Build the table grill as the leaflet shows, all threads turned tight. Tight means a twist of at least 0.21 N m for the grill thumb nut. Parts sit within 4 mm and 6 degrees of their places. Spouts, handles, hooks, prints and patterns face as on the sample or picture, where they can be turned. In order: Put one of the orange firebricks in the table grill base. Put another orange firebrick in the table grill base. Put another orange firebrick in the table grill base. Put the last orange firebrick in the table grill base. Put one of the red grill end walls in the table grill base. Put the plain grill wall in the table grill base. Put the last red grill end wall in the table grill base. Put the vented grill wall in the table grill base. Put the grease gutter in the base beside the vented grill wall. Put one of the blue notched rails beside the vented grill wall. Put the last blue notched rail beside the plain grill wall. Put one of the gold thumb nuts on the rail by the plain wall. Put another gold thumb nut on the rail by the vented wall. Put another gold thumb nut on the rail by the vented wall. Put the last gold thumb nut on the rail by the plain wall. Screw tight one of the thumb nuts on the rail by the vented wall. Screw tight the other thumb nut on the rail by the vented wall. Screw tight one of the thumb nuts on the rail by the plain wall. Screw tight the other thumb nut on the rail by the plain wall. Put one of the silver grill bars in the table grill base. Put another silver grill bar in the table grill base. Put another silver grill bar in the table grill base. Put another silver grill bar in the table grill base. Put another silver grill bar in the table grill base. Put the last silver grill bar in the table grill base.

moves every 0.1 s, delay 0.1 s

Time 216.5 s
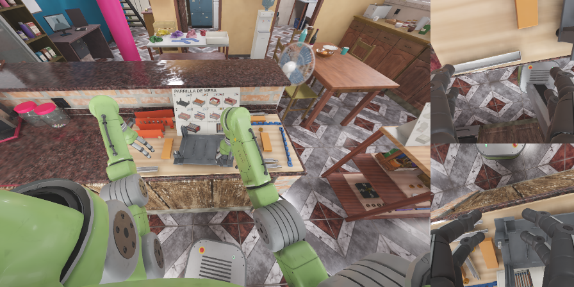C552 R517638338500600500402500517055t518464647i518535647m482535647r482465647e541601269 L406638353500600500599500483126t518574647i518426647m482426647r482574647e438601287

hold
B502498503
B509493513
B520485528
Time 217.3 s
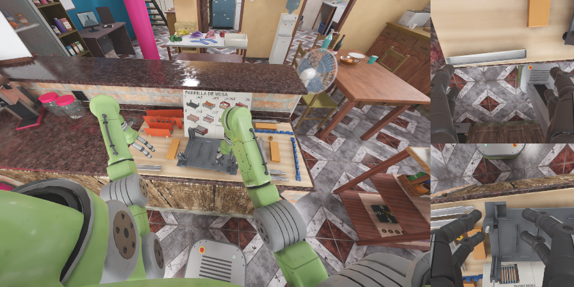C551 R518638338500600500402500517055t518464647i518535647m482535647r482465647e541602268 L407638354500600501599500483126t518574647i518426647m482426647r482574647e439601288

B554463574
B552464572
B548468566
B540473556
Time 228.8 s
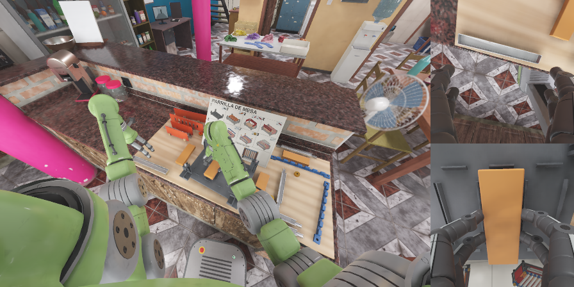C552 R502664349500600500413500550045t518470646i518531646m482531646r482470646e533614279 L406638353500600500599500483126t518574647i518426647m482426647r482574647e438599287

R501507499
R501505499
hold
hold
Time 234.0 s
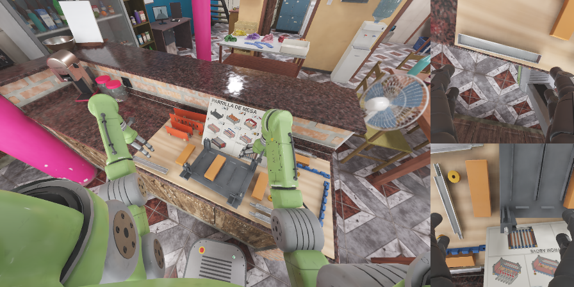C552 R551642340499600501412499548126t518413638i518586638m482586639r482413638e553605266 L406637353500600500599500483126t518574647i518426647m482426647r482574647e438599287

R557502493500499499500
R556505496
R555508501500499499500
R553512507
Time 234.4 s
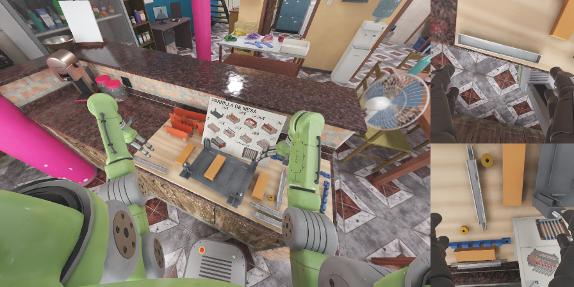C552 R577642337499600500411499546126t518413638i518587638m482587638r482413638e560604266 L406636353500600500599500483126t518574647i518426647m482426647r482574647e438599288

R551515513500499499500
R546520521
R541524527501499500500
R535527532501499499500
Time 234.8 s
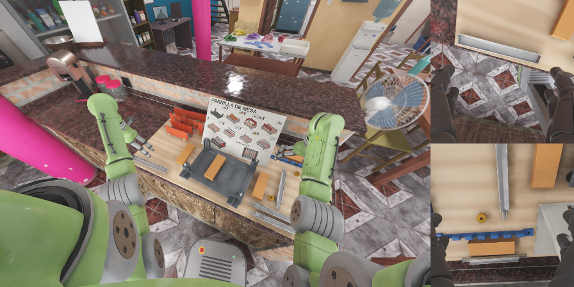C552 R598649343499600499411500545126t518413638i518587638m482587638r482413638e569605275 L406636353500600500599500483126t518574647i518426647m482426647r482574647e438599288

R530528535501499499500
R528530536
R527529536502499499500
R523526531
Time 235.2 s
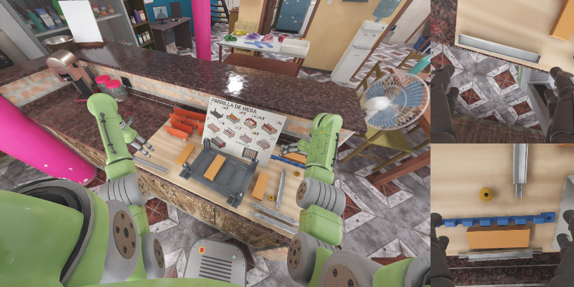C552 R610659355499600498410500544126t518413638i518587638m482587638r482413638e578606289 L406636353500600500599500483126t518574647i518426647m482426647r482574647e438599287

R518521525
R511514516e510483518
R505506508
R500502502
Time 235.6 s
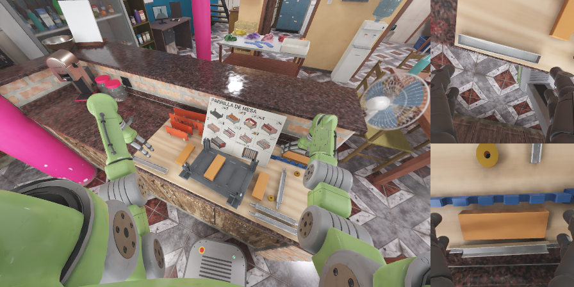C552 R620670367499600499410500543126t518413638i518587638m482587638r482413638e585599299 L406637353500600500599500483126t518574647i518426647m482426647r482574647e437599287

hold
hold
hold
hold
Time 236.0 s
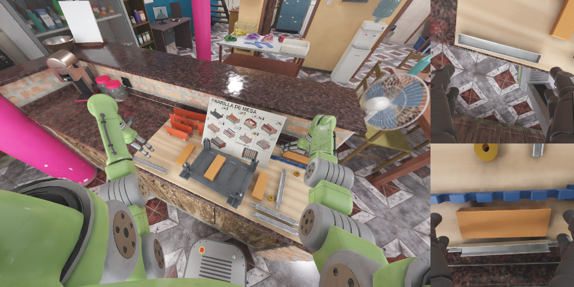C552 R621671368500600500410500543126t518413638i518587638m482587638r482413638e585599300 L406637353500600500599500483126t518574647i518426647m482426647r482574647e438600287

hold
R499499499
hold
hold
hold
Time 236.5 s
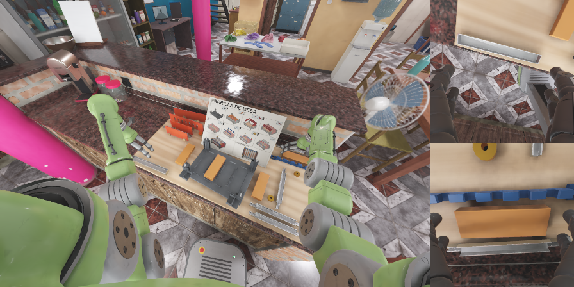C552 R620672368500600500410500543126t518413638i518587638m482587638r482413638e585599300 L406637353500600500599500483126t518574647i518426647m482426647r482574647e438600287

R499506499500499500500
R499512500
R499515499
R500513499
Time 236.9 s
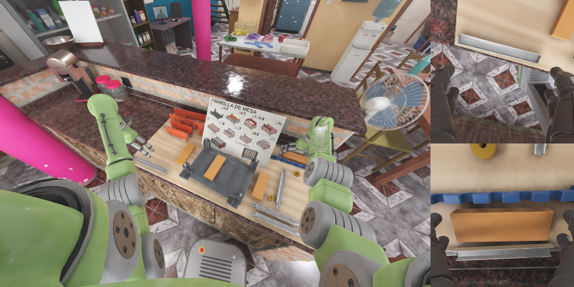C552 R620675369500600500409500542126t518413638i518587638m482587638r482413638e585599301 L406637353500600500599500483126t518574647i518426647m482426647r482574647e438600287

R500508498
hold
hold
hold
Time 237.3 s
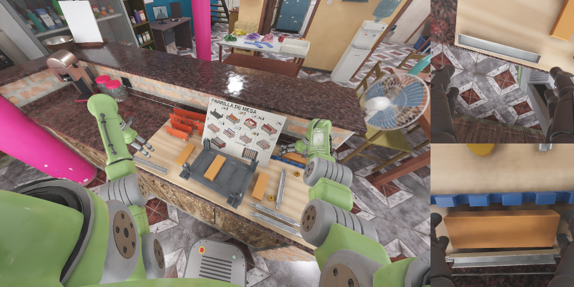C552 R620678369500600500409500542126t518413638i518587638m482587638r482413638e585600301 L406637353500600500599500483126t518574647i518426647m482426647r482574647e438600287

hold
Rt500502502i500499501m500498502r500502502
Rt500508505i500493505m500492505r500508505
Rt500511507i500490507m500488507r500512507
Rt500504503i500490507m500495504r500506504
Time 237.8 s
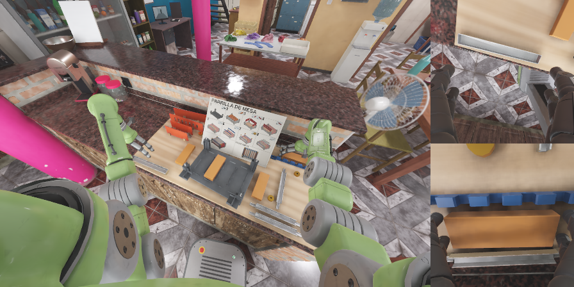C552 R620678369500600500409500542126t518414639i518587638m482587639r482413639e585600301 L406637353500600500599500483126t518574647i518426647m482426647r482574647e438600287

Rt500503501i500494502m500493503r500507503
Rt500514504i500477507m500474508r500524507
Rt500527507i500460508m500457509r500542509
Rt500530508i500455509m500452509r500548509
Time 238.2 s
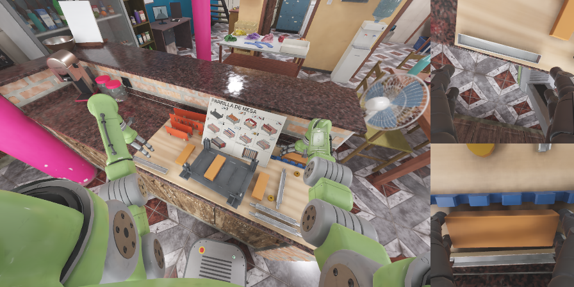C552 R620678369500600500409500542126t518418642i518582642m482582642r482418642e585600301 L406637353500600500599500483126t518574647i518426647m482426647r482574647e438600287

Rm500453508
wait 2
Ri500457508m500454508
hold
R499499498
R500492498
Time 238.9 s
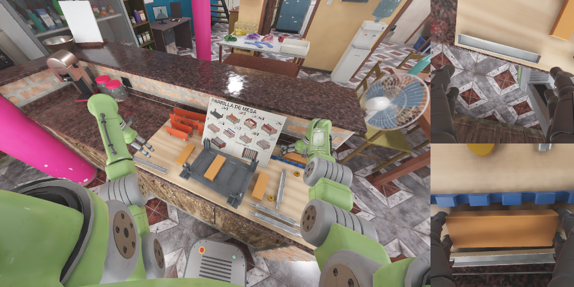C552 R620678369500600500409500542126t518419642i518580642m482580642r482419642e585600301 L406637353500600500599500483126t518574647i518426647m482426647r482574647e438600287

R500482498500499500500
R500467499501496500500
R498456498500493500500
R496448497500490500500
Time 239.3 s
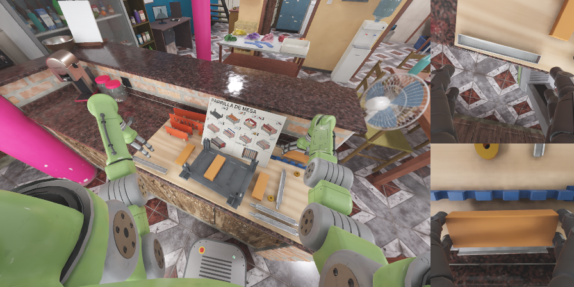C552 R620672368500600500408500540126t518419642i518580642m482580643r482419642e584599299 L406637353500600500599500483126t518574647i518426647m482426647r482574647e437599286

R493443496500487500500
R488444493500485500500
R483446491501484500500
R476450488501482500500
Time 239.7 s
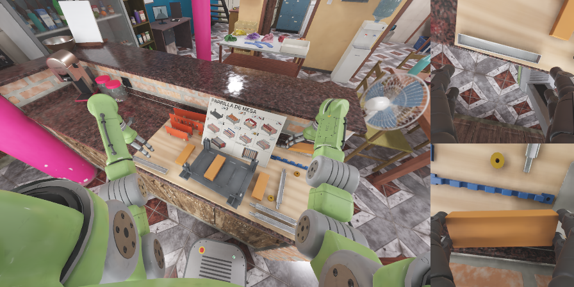C552 R617648367500600501402500521126t518419642i518580642m482580643r482419642e583593297 L406637353500600500599500483126t518574647i518426647m482426647r482574647e438599287

R469456485501480500500
R460468481501479499500
R454480477501479499500
R450493476501480500500
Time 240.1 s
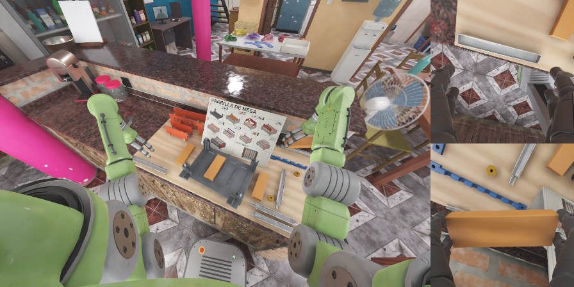C552 R605633362501600503400501496126t518419642i518580642m482580643r482419642e575589290 L406637353500600500599500483126t518574647i518426647m482426647r482574647e437599287

R450502476501482500500
R450508477501483500500
R450510478501483499500
R449510479501483499500
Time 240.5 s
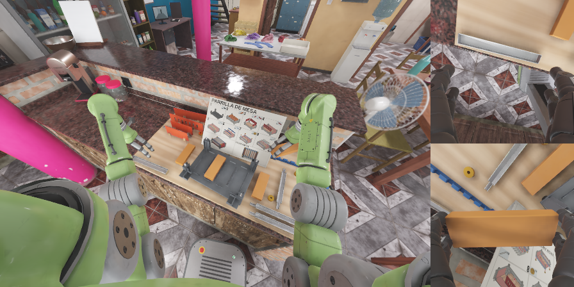C552 R583634352501600506405503468126t518419642i518580642m482580643r482419642e564593278 L406637353500600500599500483126t518574647i518426647m482426647r482574647e438599287

R448509480501484500500
R447507481500484500500t500530507i500458508
R447506484499483500500
R446504487498483499500
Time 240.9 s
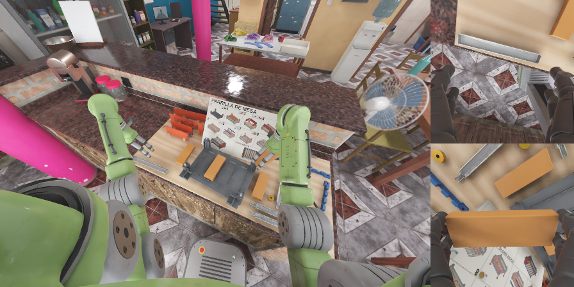C552 R561638344501600508416505447126t518419642i518580642m482580643r482419642e555601267 L406637353500600500599500483126t518574647i518426647m482426647r482574647e438599287

R446503490498484500500
R445501493497484500500
R446501496496484500500
R448507497496483501500
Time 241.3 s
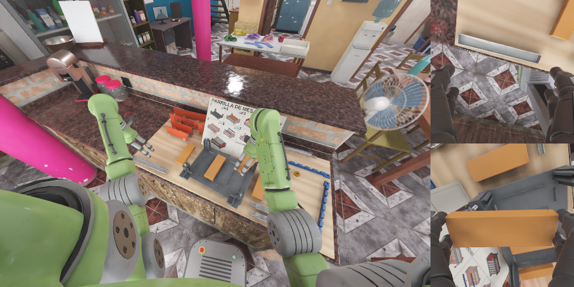C552 R538639341501600504431504428126t518420642i518580642m482580643r482419642e549603265 L406637353500600500599500483126t518574647i518426647m482426647r482574647e438600287

R453516498497484501500
R463529498498487501500
R475538498499490501500
R486539498500494501500
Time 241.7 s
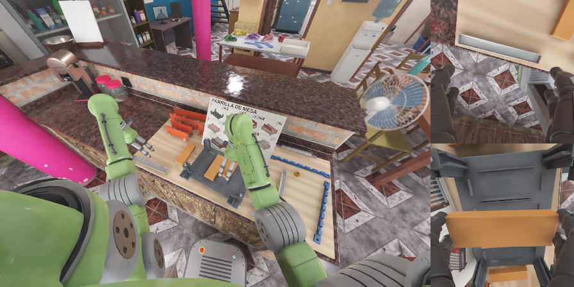C552 R520649340501600500447500415126t518420642i518580642m482580643r482419642e543605269 L406637353500600500599500483126t518574647i518426647m482426647r482574647e438600287

R493534498
R498523498
R500512499
hold
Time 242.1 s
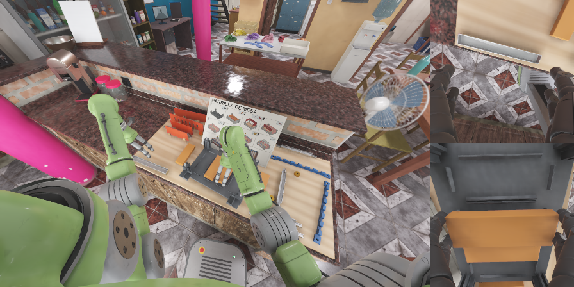C552 R517661340500600500450500413126t518420642i518580642m482580643r482419642e541613268 L406637353500600500599500483126t518574647i518426647m482426647r482574647e438600287

hold
hold
Rt500531508i500459508m500455508r500548509
Re500512502
R502499498e500511503 Le500499501
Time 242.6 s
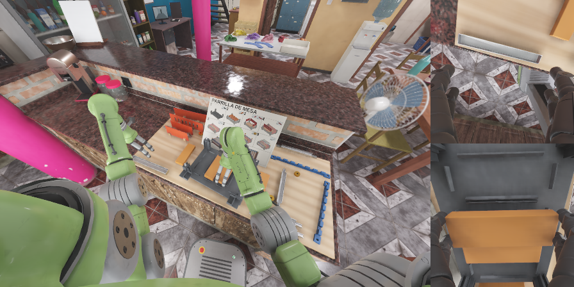C552 R517662340500600500450500413126t518420642i518580642m482580642r482419642e541614268 L406637353500600500599500483126t518574647i518426647m482426647r482574647e438600287

hold
R502498499
hold
hold
